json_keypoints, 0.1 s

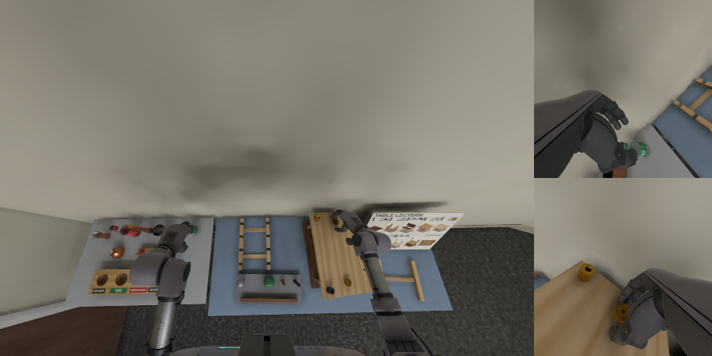R 357 -336 186, -2 25 -97, 100 8 0, 39, tips 15 20 125, 23 74 126, 5 74 125, -11 40 66, -27 37 59. L 270 305 351, -7 12 -99, -99 7 8, 42, tips 15 -19 124, 23 -75 126, 5 -75 125, -11 -40 66, -27 -37 59. Base. Head 0 67. Camera 218 0 1074, 39 0 -92, 0 -100 0
{"right": {"points": [359.2, -366.4, 302.5, 327.1, -338.7, 186.4, 386.3, -333.9, 186.3], "thumb": [15.3, 19.7, 124.8], "index": [22.9, 74.4, 125.6], "middle": [5.0, 73.7, 125.3], "ring": [-11.3, 39.7, 65.5], "little": [-27.0, 37.4, 58.9]}, "left": {"points": [278.6, 291.4, 469.7, 239.6, 307.7, 353.2, 301.1, 303.2, 348.5], "thumb": [15.3, -18.5, 124.2], "index": [23.0, -75.4, 125.8], "middle": [5.0, -75.4, 125.1], "ring": [-11.3, -40.2, 65.9], "little": [-27.0, -37.4, 59.2]}, "base": [0.0, 0.0, 0.000], "head": [0.000, 1.169]}

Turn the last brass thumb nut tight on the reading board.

{"right": {"points": [359.8, -367.2, 302.3, 330.7, -350.4, 183.3, 382.5, -322.0, 189.5], "thumb": [15.4, 19.8, 124.8], "index": [23.0, 74.0, 125.6], "middle": [5.0, 73.6, 125.3], "ring": [-11.5, 39.7, 65.7], "little": [-27.3, 37.3, 58.9]}, "left": {"points": [278.5, 291.6, 469.8, 239.6, 308.0, 353.3, 301.0, 303.5, 348.6], "thumb": [15.2, -18.7, 123.9], "index": [23.0, -75.7, 125.9], "middle": [5.0, -76.0, 125.7], "ring": [-11.4, -40.2, 65.8], "little": [-27.0, -37.4, 59.3]}, "head": [0.002, 1.169]}
